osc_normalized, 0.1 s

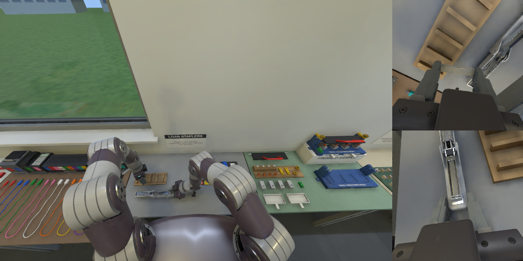R 338 158 19, 1 73 -68, 100 0 1, 33. L 412 325 93, -2 -1 -100, -91 -42 2, 56. Base. Camera 23 -2 894, 71 -2 -70, -3 -100 0

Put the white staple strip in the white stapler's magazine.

[0.000, 0.000, 0.000, 0.000, 0.000, 0.000, 0.99, -0.060, -0.093, -0.004, -0.022, 0.008, 0.260, -0.12, 0.000, 0.000, 0.000]
